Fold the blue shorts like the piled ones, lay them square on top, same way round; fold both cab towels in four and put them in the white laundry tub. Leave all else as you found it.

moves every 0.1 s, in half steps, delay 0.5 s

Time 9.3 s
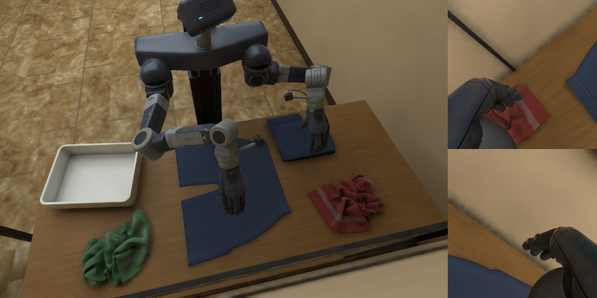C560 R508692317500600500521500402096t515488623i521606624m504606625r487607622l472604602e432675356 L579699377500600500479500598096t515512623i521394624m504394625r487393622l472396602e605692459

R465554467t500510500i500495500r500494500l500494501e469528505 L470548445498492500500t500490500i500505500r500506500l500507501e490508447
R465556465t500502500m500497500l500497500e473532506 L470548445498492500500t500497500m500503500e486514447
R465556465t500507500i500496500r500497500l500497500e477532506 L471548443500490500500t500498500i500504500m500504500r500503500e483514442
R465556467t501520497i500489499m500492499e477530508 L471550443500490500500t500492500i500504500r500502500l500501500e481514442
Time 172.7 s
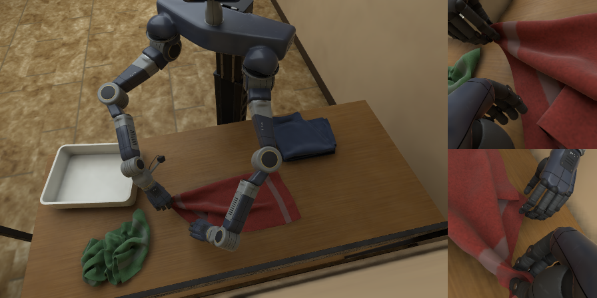C560 R435751330500600501573500431000t518544623i522559627m504552625r487547622l472549610e386677414 L477761301500600500587500451056t515489625i521418626m504418625r487417622l472415609e534687348

R502500496 L496504498t500499500
R500500496 L492502495
R502500494 L491504493
R502500494 L491504493
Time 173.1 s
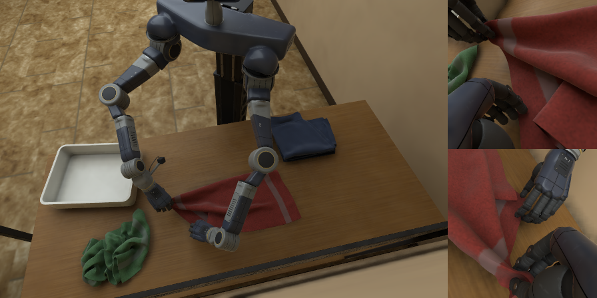C560 R435751328500600501573500431000t518544623i522559627m504552625r487547622l472549610e388677413 L477764301500600500587500451056t515489625i521418626m504418625r487417622l472415609e532688348

R502500496 L492502495t499499500
R502500496 L494502499
R502500494 L496502502m499499501
R502500494
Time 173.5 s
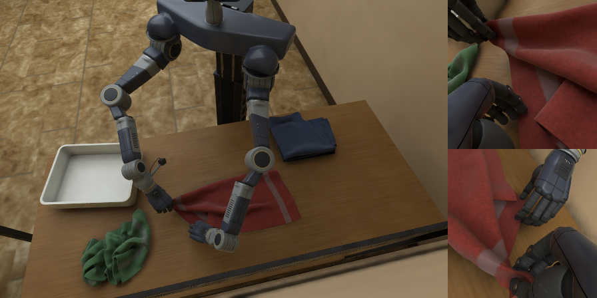C560 R436752327500600501573500431000t518544623i522559627m504552625r487547622l472549610e389678412 L476765300500600500587501451056t516489625i521418626m504418625r487417622l472415609e528687348

Lt498499499i499499499
hold
hold
Li500499500m500498500
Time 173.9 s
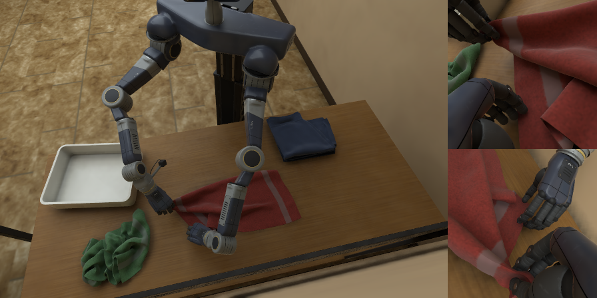C560 R436752325500600501573500431000t518544623i522559627m504552625r487547622l472549610e391678411 L474765298500600500587501451056t516489625i521418626m504418625r487417622l472415609e520686348

R500498502 Lt500495501i500504501m500504500r500504500l500503500
L503502506t501494501i500505501m500505500r500505500l500504500
L507502511r500505500l500504500
L511502513498498498500t501496500i500505500m500505500r500505500l500504500
L511502513t501496500i501505500m500505500r500505500l500504500
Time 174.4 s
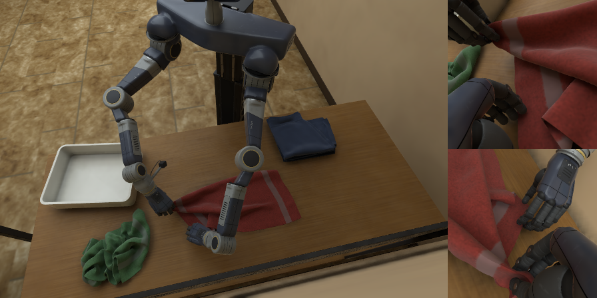C560 R437752324500600501573500431000t518544623i522559627m504552625r487547622l472549610e392679410 L473765298499600500587501451055t514488624i521418625m504418625r487417622l472415609e519686348

L509504511t501496500i501505500m500505500r500506500l500504500
Lt501496500i500506500m500505500r500506500l500504500
L505502506t500496500i500506500m500505500r500506500l500504500
Lt500496500i500506500m500505500r500506500l500504500
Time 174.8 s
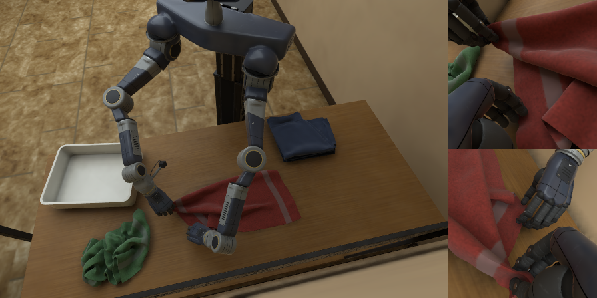C560 R437752324500600501573500431000t518544623i522559627m504552625r487547622l472549610e392678410 L474765298499600500587500452046t514483625i520422626m504422625r487422622l472419609e522686348

L506504504t500496500i500506500m500505500r500506500l500504500
Lt501495500i500506500m500505500r500506500l500505500
Lt501495500i500506500m500504500r500506500l500505500
Lt500495500i500507500m500505501r500506500l500505500
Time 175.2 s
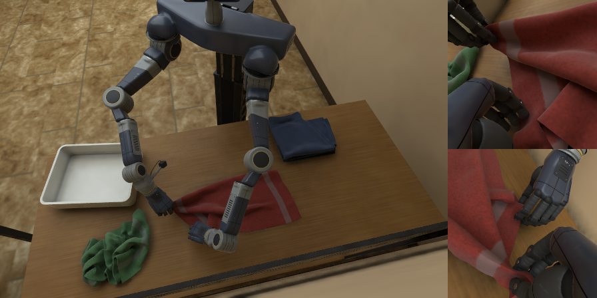C560 R437752324500600501573500431000t518544623i522559627m504552625r487547622l472549610e392678410 L475765299500600499588500452036t515479624i521427626m504429625r487430622l472424609e528687348

L506504504t500495500i500507500r500506500l500506500
Lt500494500i500507499m500505500r500506500l500506500
L506504504t500494500i500508500m500506500r500506500l500506500
Lt500494500i500507500m500506500r500506499l501506500
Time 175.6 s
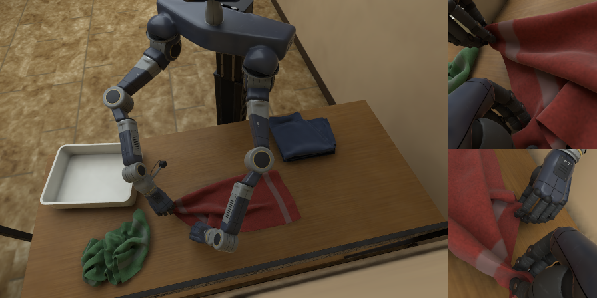C560 R437752324500600501573500431000t518544623i522559627m504552625r487547622l472549610e392678410 L475765299500600499588500452026t515475625i521433626m504435625r487437622l472430609e528687348

Lt500494500i500507500m500505500r500506499l501506500
L506504504t500493499i500509498m500506499r500505500l500506500
Lt500492499i500504498m500506499l500506500
Lt501496499i500503499m500506500l500506500
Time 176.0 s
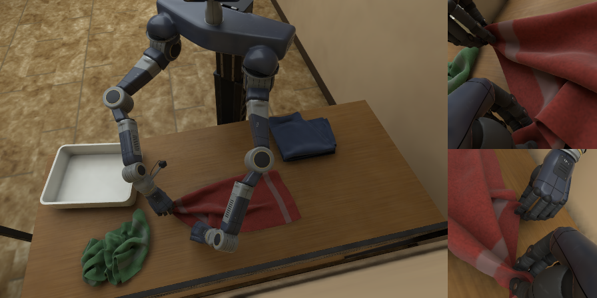C560 R437752324500600501573500431000t518544623i522559627m504552625r487547622l472549610e392678410 L475765299500600499588500452013t515469625i521441626m504440625r487445622l472437609e528687348

Lm500506500l500505500
Lt501490497i500506498m500502498
Lt502480494i499511496m501504497
Lt503472490i499515494m501506496
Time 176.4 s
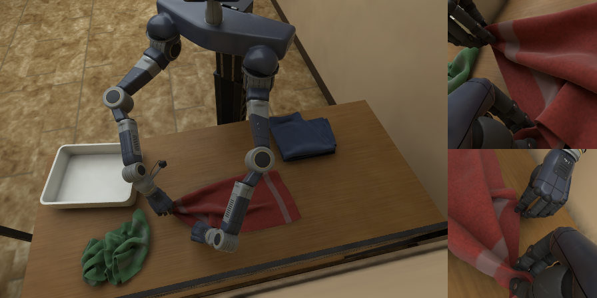C560 R437752324500600501573500431000t518544623i522559627m504552625r487547622l472549610e392678410 L476764299500600499588500452005t514467625i521446627m504446626r487452622l472445610e529687348

Lt504471489i498516494
hold
hold
hold
R505494510 L505484508e522490496
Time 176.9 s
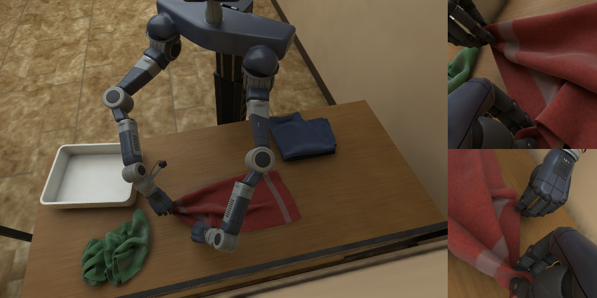C560 R437752324500600501573500431000t518544623i522559627m504552625r487547622l472549610e392679410 L476764299500600499588500452003t514465625i521446626m504448626r487453622l472451610e529687348

R509488517500502500500 L509464513500498500500
R510484519 L509452515500496500500
R512484521498502500500 L509446515500496500500
R512486523 L509448517502496500500
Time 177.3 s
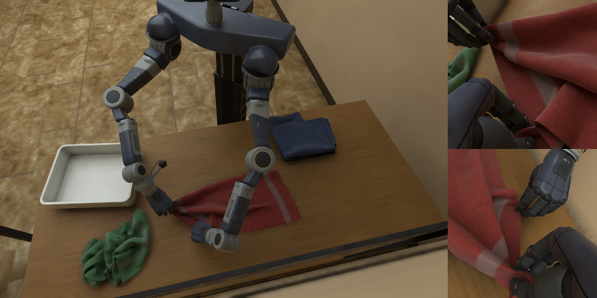C560 R437752324500600501573500431000t518544623i522559627m504552625r487547622l472549610e392678410 L476764299500600499588500452002t513464625i519447626m504448626r487453622l472451610e529687348

R512484523500502500500e488476505 L511450517502494500500
R529472533500504500500e486462503 L522450520500494500500
R551458542500506500500e488448499 L538450525500494500500
R558450547500508500500 L546450530500492500500
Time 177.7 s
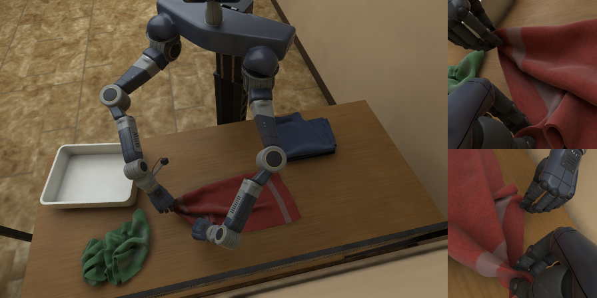C560 R438750327500600501572500430000t518544623i522559627m504552625r487547622l472549610e389677411 L477758301500600499588500453002t513464625i519446626m504448626r487453622l472451610e538685347

R558448549500508500500 L547448532500492500500e563478519
R556450549500506500500 L545450532502494500500t505473489e556478521
R556450547500506500500 L544450530502494498500e550480522
R556450547502508498500 L544450528500494498500e550480526
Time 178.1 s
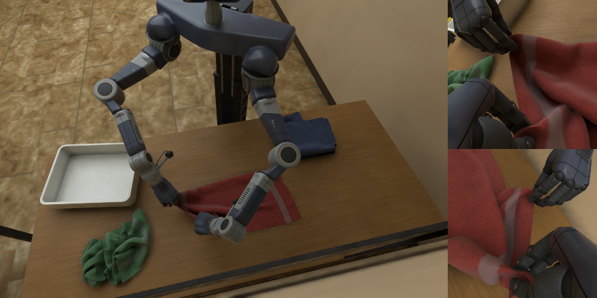C560 R444745333500600500570500428000t518544623i522559627m504552625r487547622l472549610e385671413 L481746305500600500590500457002t513464625i519446626m504448626r487453622l472451610e550682349

R556450549502508498500 L544450530500492500500e548480528
R556450549500508500500 L544450530502492500500e546480530
R558450549500508500500 L546448530500494500500e542480530
R558452549500508500500 L545450532500496500500e539480531
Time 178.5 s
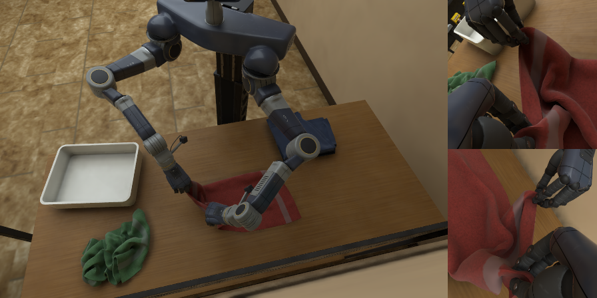C560 R457734343500600500566500425000t518544623i522559627m504552625r487547622l472549610e385655411 L492735311500600500593500463002t513464625i519446626m504448626r487453622l472451610e565678354

R558452549500508500500 L543450534e537480533
R560450547502510498500 L543450536500498500500e533482533
R560450547502510498500 L543450536e533478535
R560450549500508500500e534494483 L543450536502498500500e531476535
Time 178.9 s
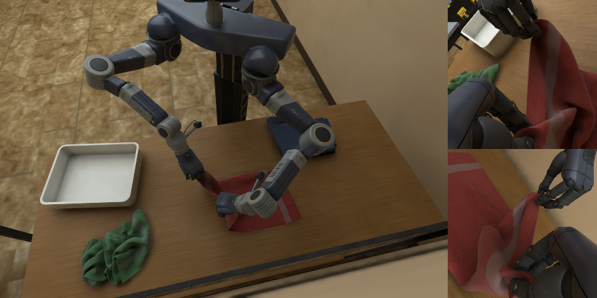C560 R468724352500600500562500422000t518544623i523559627m504552625r487547622l472549610e390642409 L501725316500600500595500467002t513464625i519447626m504448626r487453622l472451610e577673360

R560450549500508500500e534508479 L545450534
R558452549500508500500e540508475 L545450534500498498500
R558452547500510500500e548506474 L543450534
R560452549500510500500e558510473 L543450536500498500500
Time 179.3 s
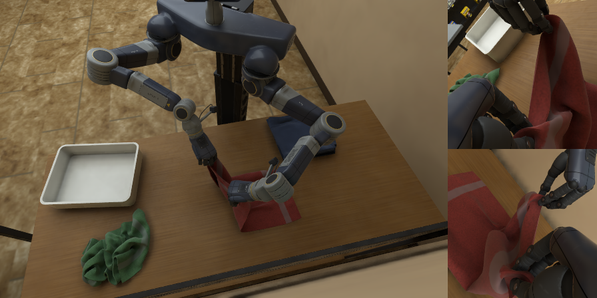C560 R484712363500600500556500417000t518544623i523559627m504553625r487547622l472549610e397633407 L513712324500600499595500470002t512464625i519447626m504447626r487453622l472451610e586669369

R556454547500508500500e558508477 L541454534
R534472529e537502487 L524472520
R509490511e512500497 L505490506
Re500502500
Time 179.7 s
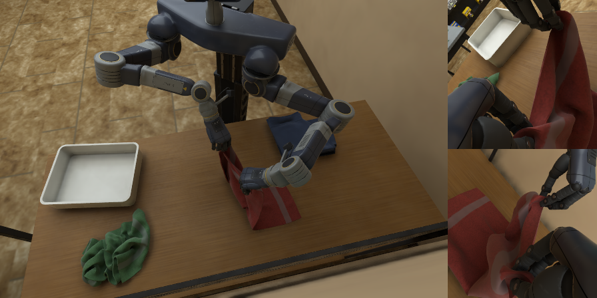C560 R497701373500600500550500413000t518544623i523559627m504553625r487547622l472549610e405632402 L523701331500600499596499471002t512464625i519447626m504447626r487453622l472451610e593663378

hold
hold
hold
hold
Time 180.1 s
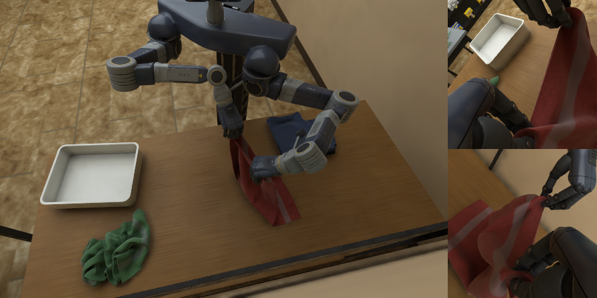C560 R507693381500600500546500411000t518544623i523559627m504553626r487547622l472549610e416633398 L530694337500600499596500472002t512464625i519447626m504447626r487453622l472451610e598660386

hold
hold
hold
hold
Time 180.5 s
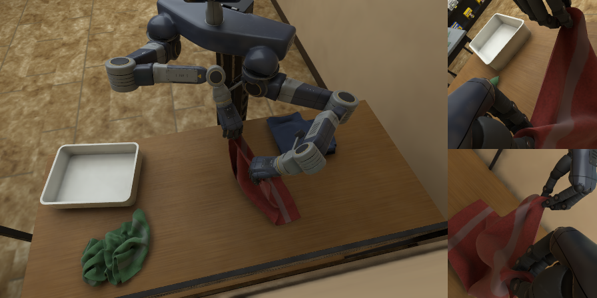C560 R507693380500600500546500411000t518544623i523559627m504553626r487547622l472549610e416633398 L529694336500600500596500472002t512464625i519447626m504447626r487453622l472451610e598660385

hold
hold
hold
hold
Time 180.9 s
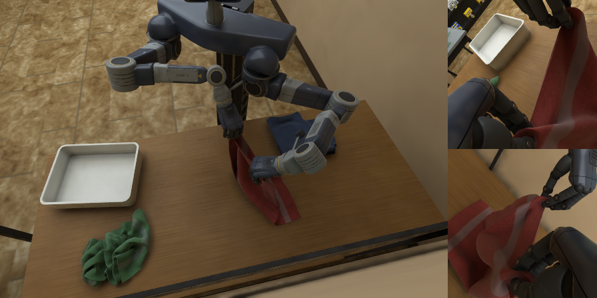C560 R507693380500600500546500411000t518544623i523559627m504553626r487547622l472549610e416633398 L530694337500600500596500472002t512464625i519447626m504447626r487453622l472451610e598660385

hold
hold
hold
hold
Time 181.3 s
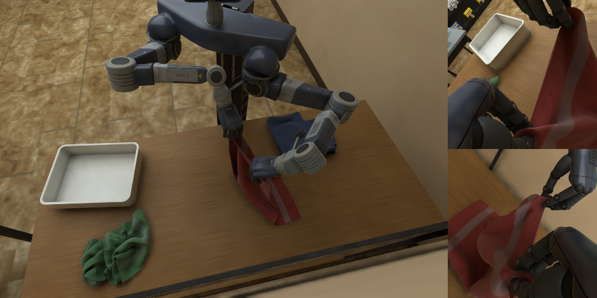C560 R507693380500600500546500411000t518544623i523559627m504553626r487547622l472549610e416633398 L530694337500600500596500472002t512464625i519447626m504447626r487453622l472451610e598660385

hold
hold
hold
hold
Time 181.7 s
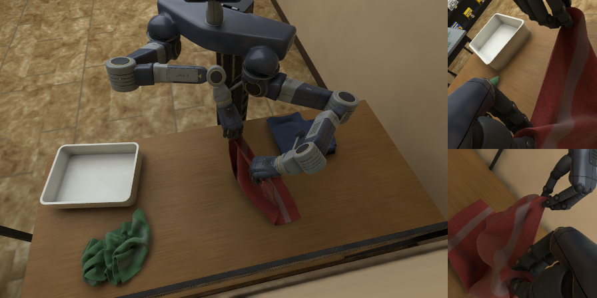C560 R507693380500600500546500411000t518544623i523559627m504553626r487547622l472549610e416633398 L530694336500600500596500472002t512464625i519447626m504447626r487453622l472451610e598660385

hold
hold
hold
hold
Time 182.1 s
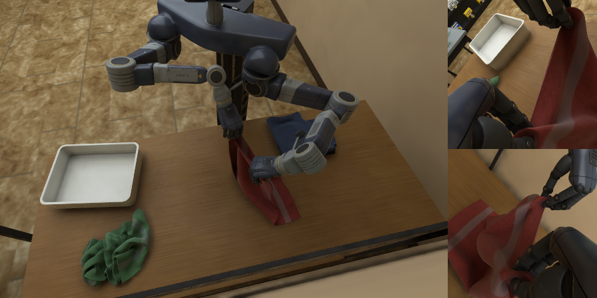C560 R507693380500600500546500411000t518544623i523559627m504553626r487547622l472549610e416633398 L530694337500600500596500472002t512464625i519447626m504447626r487453622l472451610e598660385

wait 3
R496502502 L496502502
R478526496 L478526496500502500500
R457552490 L459550488500504500500
R449560486e459532507 L451560484500506498500
R449560484e461530509 L449560484500506500500
R449562486e461534511 L451560486498506500500
R451562488e461536513 L453560488498506500500
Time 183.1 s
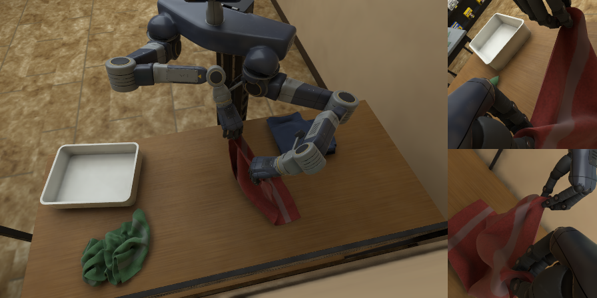C560 R506694380500600500546500411000t518544623i523559627m504553626r487547622l472549610e416633398 L529695336500600500596500472002t512464625i519447626m504447626r487453622l472451610e598660385

R451560488e458534517 L453560486500506500500
R451560486e462534517 L451560486500506500500
R449560484e462534519 L451560486498506500500
R449560484e468536519 L451558484498506500500
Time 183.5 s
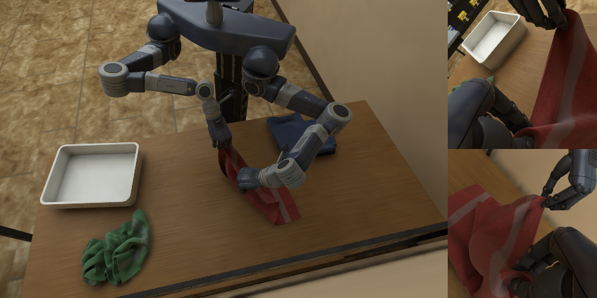C560 R495708376500600500546500411000t518544623i523559627m504553626r487547622l472549610e406640399 L518709332500600501594500467002t513464625i519447626m504447626r487453622l472451610e593666377

R453558484e468532519 L453556482498506500500
R453552482e472528520 L456552480498508502500
R454552480e476526518 L456550480500508502500
R454552480e479526516 L456550480500508500500e471512484
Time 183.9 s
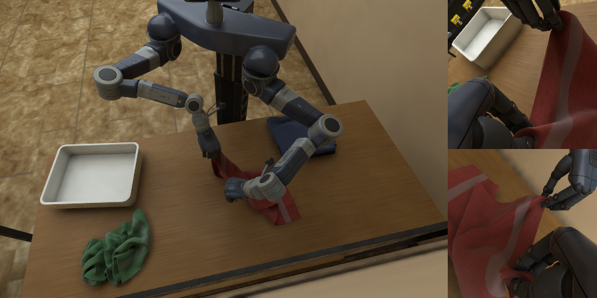C560 R485722373500600500546500411000t518544623i523559627m504553625r487547622l472549610e397648403 L507723329501600501593500463002t513464625i519447626m504447626r487453622l472451610e586673369

R454552478e481526516 L456552480498510500500e443518467
R454552478e483524517 L454550478498510498500
R454550480e489522513 L454550480498508500500
R456552480e489524513 L456552480500508500500
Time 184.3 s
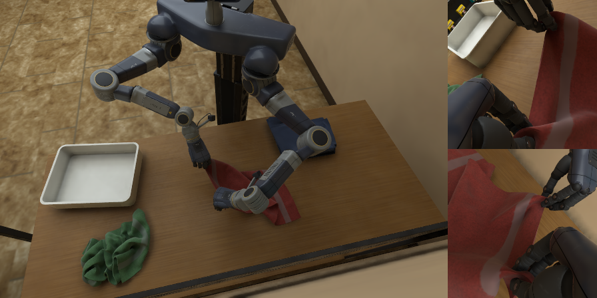C560 R475733368500600500546500411000t518544623i523559627m504553626r487547622l472549610e390655407 L498734325500600500591500458002t513464625i519447626m504447626r487453622l472451610e576679362

R456550480e491522511 L456550478500508500500
R456548480e495520508 L456548480498508500500
R465536485e496512506 L465536487498508500500
R475522490e500508502 L475522492498506500500
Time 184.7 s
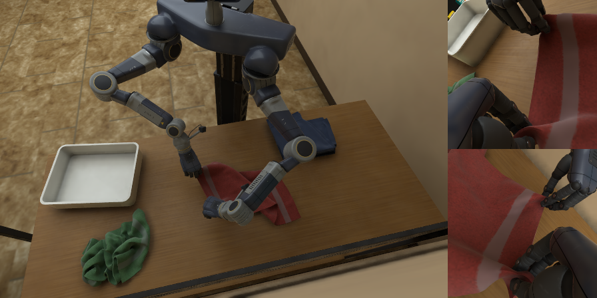C560 R465745363500600500546500411000t518544623i523559627m504553625r487547622l472549610e385660411 L488746320501600500588500452002t513464625i519446626m504447626r487453622l472451610e564683355

R478516494e500506502 L478514494498504502500
R480516494e500500500 L480514496498504502500
R480516494e502502498 L480516496498504500500
R480514494e502502498 L480514496500504500500
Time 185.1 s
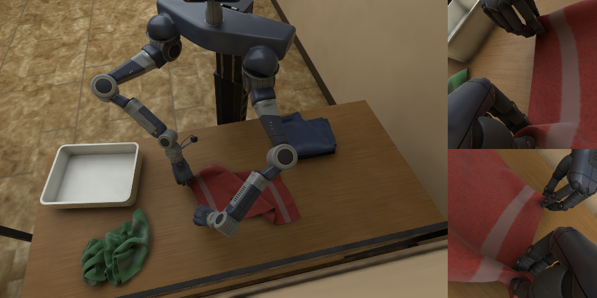C560 R454758358500600500546500411000t518544623i523559627m504553625r487547622l472549610e383665414 L477759314501600501584500445002t513464625i519446626m504447626r487453622l472451610e549687350

R486508497e502502498 L486508499
R496502500e502502498
Re502502498 L500502502498500500500
hold
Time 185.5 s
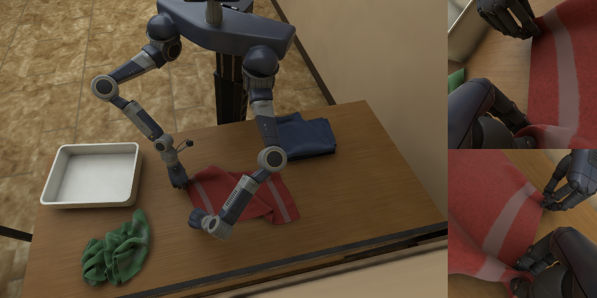C560 R450762356500600500546500411000t518544623i523559627m504553625r487547622l472549610e383666414 L473763312500600500582500443002t513464625i519446626m504447626r487453622l472451610e540688349

R500502502t500514494r500501500l500501500 L502504502i501515494
R498504504t499504498i498492497m500503499r499509501l498507501 L504506500t503485495i502504498m500499499r499491501l498493501
R498506506t498483501i499510499m500516500r499523502l497520502 L506508499t501508499i502486501m500485500r498475502l497477502
R497506508t497469502i498520499m500527501r499531501l500533500 L508508499t501524500i500475500m500474500r499470500l500469500
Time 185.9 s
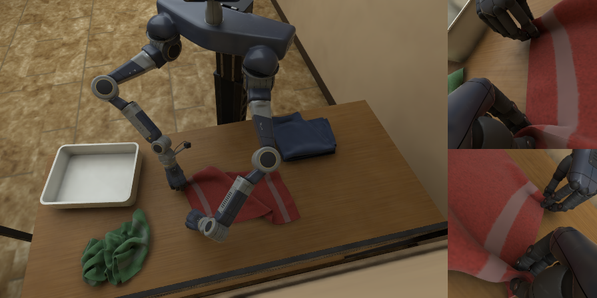C560 R447764355501600500546500411000t518544623i523559627m504553626r487547622l472549610e383667414 L470764312500600500581500441002t514464625i519446626m504447626r487453622l472451610e535689349

R495504508t498467501i499519498m501523500r500522499 L508508499500500498500t500528500i500475499m500477499r501479499
R495502508t499476500i499522498m501520499r502510498 L508508499t500526499i500475498m500485499r502491498l502488498
R497502508t500485499i499516498m501514498r501507498l501506499 Lt501518498i500479497m500493499r501493499l502493499
R499502508t500491499i499511499m501511499 L506506501t501513498i500484498
